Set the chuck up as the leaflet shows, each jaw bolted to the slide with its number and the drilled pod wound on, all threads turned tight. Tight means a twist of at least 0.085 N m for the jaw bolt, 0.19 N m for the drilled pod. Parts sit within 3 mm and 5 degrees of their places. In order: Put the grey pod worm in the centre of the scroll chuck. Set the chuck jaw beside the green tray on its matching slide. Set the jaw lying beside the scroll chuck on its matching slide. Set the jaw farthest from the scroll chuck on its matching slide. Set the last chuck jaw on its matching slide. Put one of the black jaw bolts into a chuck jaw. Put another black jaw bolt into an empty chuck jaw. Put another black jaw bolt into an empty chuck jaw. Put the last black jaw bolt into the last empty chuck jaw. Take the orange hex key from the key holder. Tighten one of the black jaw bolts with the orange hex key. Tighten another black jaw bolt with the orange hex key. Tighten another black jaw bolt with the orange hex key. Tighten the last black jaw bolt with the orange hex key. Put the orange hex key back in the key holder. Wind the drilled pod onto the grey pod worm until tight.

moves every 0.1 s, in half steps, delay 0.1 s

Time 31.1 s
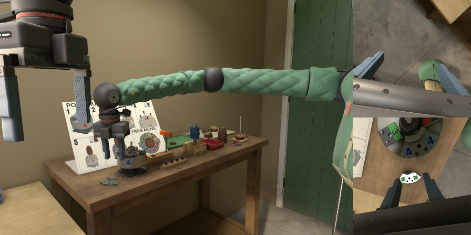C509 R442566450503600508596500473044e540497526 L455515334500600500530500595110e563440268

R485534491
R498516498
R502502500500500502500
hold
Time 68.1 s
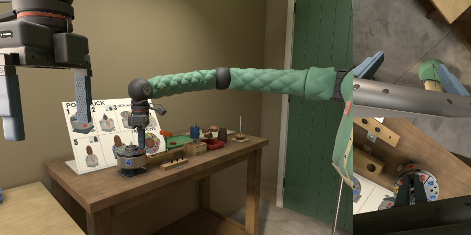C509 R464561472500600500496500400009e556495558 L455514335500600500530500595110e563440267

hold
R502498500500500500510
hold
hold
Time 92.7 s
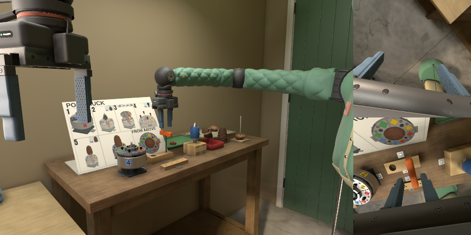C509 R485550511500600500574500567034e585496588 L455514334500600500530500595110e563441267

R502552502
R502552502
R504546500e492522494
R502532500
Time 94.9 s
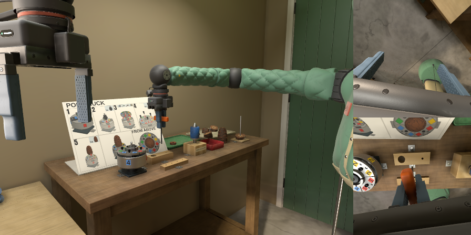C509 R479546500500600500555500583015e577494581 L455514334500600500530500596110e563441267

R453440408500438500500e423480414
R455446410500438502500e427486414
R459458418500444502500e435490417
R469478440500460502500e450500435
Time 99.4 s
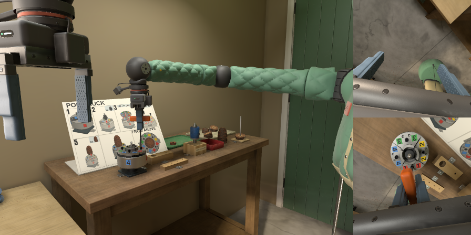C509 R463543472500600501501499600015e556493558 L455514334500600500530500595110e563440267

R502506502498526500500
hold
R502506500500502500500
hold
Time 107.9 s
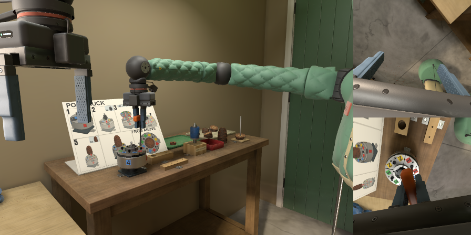C509 R463542472500600500597500475015e557490558 L455514334500600500530500595110e563440267

R504496502500384502500
R504496502500384500500
R504496500500388500500
R502498502500388500500
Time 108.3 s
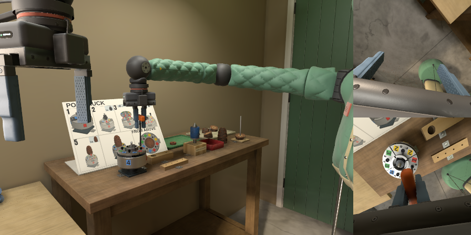C509 R463542472500600500579500561015e557492558 L455514334500600500530500595110e563441267

R502498502500384500500
R504496502500386500500
R504496500500386502500e491506488
R504498502500384502500
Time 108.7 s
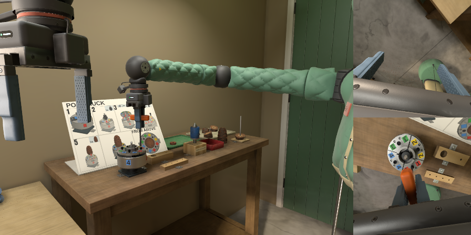C509 R463542472500600500510500599015e556493558 L455515334500600500530500595110e563441267

R502496502500384500500
R502502502500424500500
R502510502500484500500
R504510502500516500500
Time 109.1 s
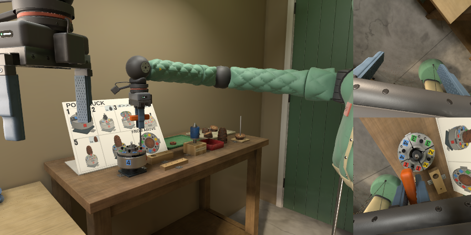C509 R463542472500600500450500586015e556494558 L455514334500600500530500595110e563441267

hold
hold
R504498500500508500500
R502498500500546500500
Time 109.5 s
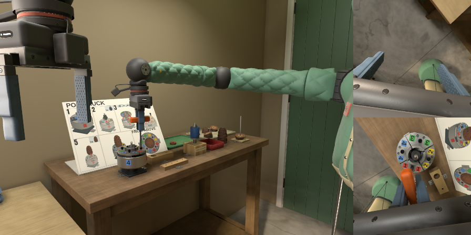C509 R463543472500600500456500590015e556495558 L455514334500600500530500595110e563441267

R502498500500588500500
R502498500498614500500
R504498500498620500500
R504496500498616500500e493498490
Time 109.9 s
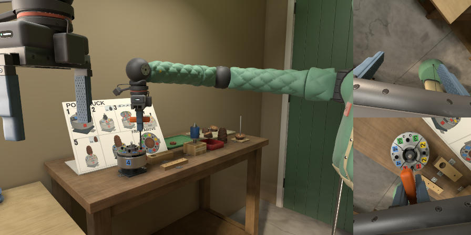C509 R463543472500600500517500599015e556494558 L455515334500600500530500595110e563441267

R502496500498616500500
R502496500498616500500
R502496500500620500500
R504496500500618500500
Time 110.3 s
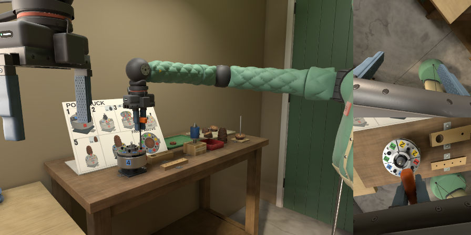C509 R463544472500600500584500554015e556492558 L455515334500600500530500595110e563441267

R502498500498616500500
R502498500498618502500e493498490
R502498500498616502500
R502498500498620500500
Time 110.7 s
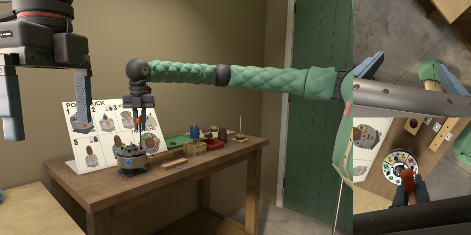C509 R463544472500600500599500485015e556491558 L455514334500600500530500595110e563440267

R502496502498618500500
R502496502500618500500e493494488
R502496502500616500500
R504496502500616502500
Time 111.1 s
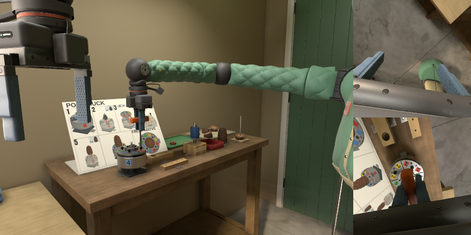C509 R462544472500600500545500411015e557488558 L455515334500600500530500595110e563440267

R504496500500616502500
R504498502500620500500e493496488
R502496502498620500500
R502496502498618500500
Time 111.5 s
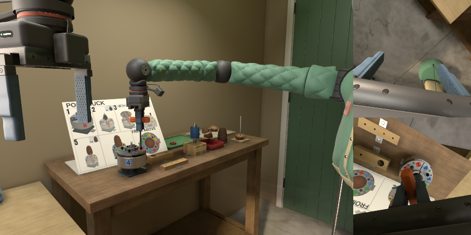C509 R463544472500600500474500403015e557487558 L455514334500600500530500595110e563440267

R502496500500616500500e491492484
R504496500500618500500
R504496500500618500500
R504496500498616500500
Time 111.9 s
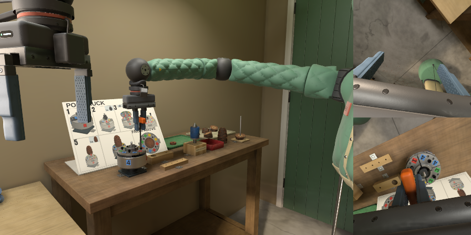C509 R463544472500600501411500453015e557483557 L455514334500600500530500595110e563440267

R502492500498576500500
R502486500498528500500
R502484502498468500500
R504490502498420500500
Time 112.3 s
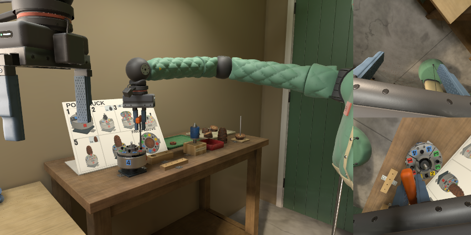C509 R463543472500600500400500506015e557481557 L455514334500600500530500595110e563440267

R504496502500392500500e489520491
R502498502500386502500
R502496502500384502500
R502498502500384500500
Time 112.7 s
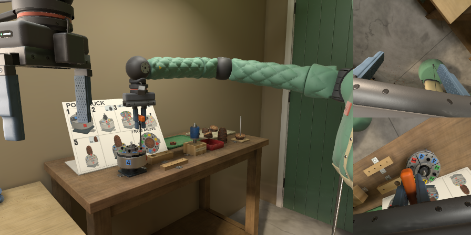C509 R462542472500600500417500444015e557483557 L455514334500600500530500595110e563440267

R502496500500384500500
R502496500500386502500e489516489
R504496502500386502500
R504496502500386500500
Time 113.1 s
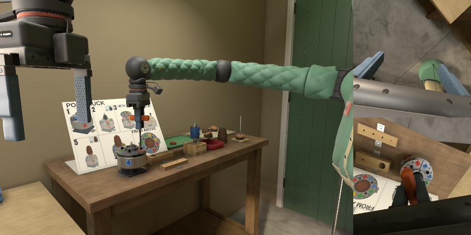C509 R462542472500600500496500400015e557487558 L455515334500600500530500595110e563440267

R504498500500388500500
R502496500500386500500
R502496502500386500500
R504498502500386500500e491516490
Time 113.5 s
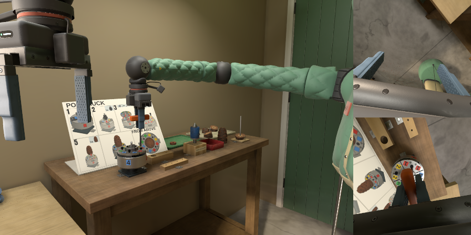C509 R462542472500600500562500421015e557489558 L455514334500600500530500595110e563440267

R504498502500386502500
R504496500500386502500
R504496500500386500500
R504496502500386500500
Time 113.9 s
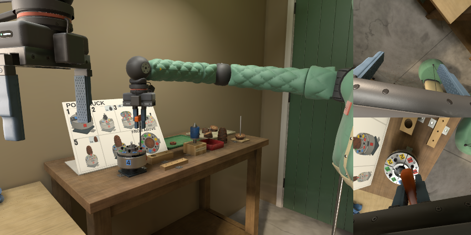C509 R463542472499600500600501501015e556491558 L455514334500600500530500595110e563440267

R502498502500386500500
R502498502500386500500e489512487
R502496502500386500500
R504496502500386500500
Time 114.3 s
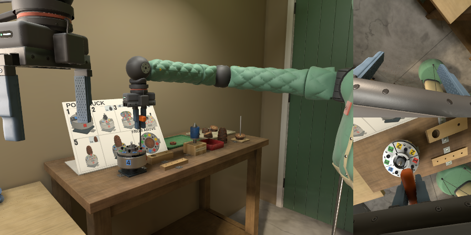C509 R463542472500600500575500566015e556493558 L455515334500600500530500595110e563440267

R504496502500384500500
R504496502500384500500
R502496502500384500500
R502498502500386500500e491506486
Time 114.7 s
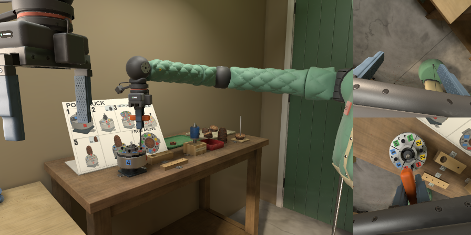C509 R463542472500600500503500600015e556494558 L455514334500600500530500595110e563440267

R502500500500412502500
R504506500500472502500
R504508502500512500500
hold
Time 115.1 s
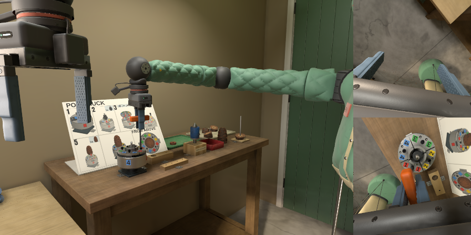C509 R463543472499600500452500588015e556495558 L455514334500600500530500595110e563441267

hold
hold
R502490502
R502476502500498500500
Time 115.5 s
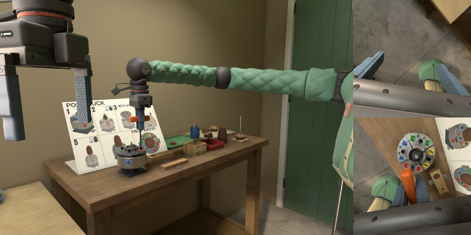C509 R463543472500600499455500589015e556495558 L455514334500600500530500595110e563441267

R504460502500482500500
R504456502500466500500
R504468500500472500500
hold
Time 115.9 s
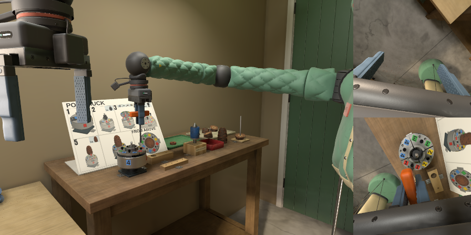C509 R463537472500600500445500583015e556492558 L455515334500600500530500595110e563441267

hold
hold
hold
R504510502
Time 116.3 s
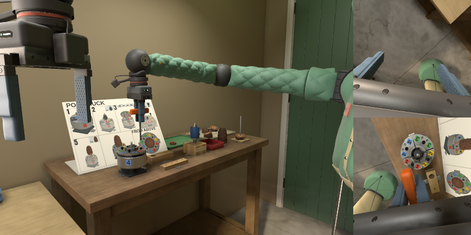C509 R463536472500600500441500580015e556492558 L455515334500600500530500595110e563441267

R504522504
R504528504
R502524502500500502500
R502518500
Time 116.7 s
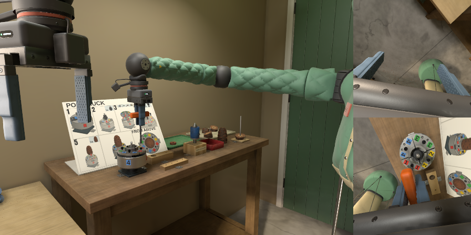C509 R463540472500600500441500580015e556494558 L455514334500600500530500595110e563441267

R502512500
R504508502500508500500
R504506502500516500500
R502504502500528500500
